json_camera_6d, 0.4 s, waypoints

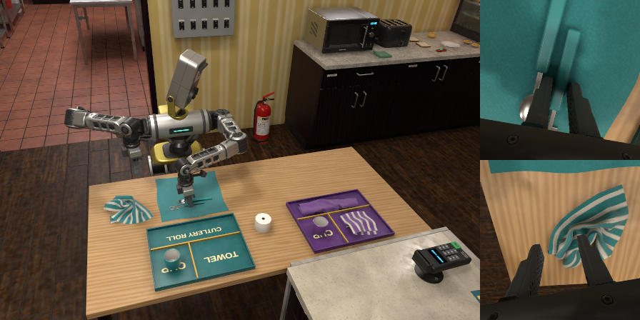R -453 35 1625, -5 81 58, 44 54 -72, 40. L -227 195 1704, 6 79 60, 29 57 -77, 19. Base. Camera 1178, 4 -81 -58
{"right": {"position": [-0.453, 0.035, 1.625], "rotation": [0.896, -0.223, 0.385, 0.442, 0.538, -0.717], "gripper": 0.040}, "left": {"position": [-0.227, 0.195, 1.704], "rotation": [0.955, -0.222, 0.199, 0.292, 0.565, -0.771], "gripper": 0.019}, "base": [0.000, 0.000, 0.000]}

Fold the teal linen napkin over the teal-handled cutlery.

{"right": {"position": [-0.448, 0.040, 1.624], "rotation": [0.896, -0.223, 0.385, 0.442, 0.538, -0.717], "gripper": 0.040}, "left": {"position": [-0.226, 0.190, 1.700], "rotation": [0.955, -0.222, 0.198, 0.292, 0.566, -0.771], "gripper": 0.019}, "base": [0.000, 0.000, 0.000]}
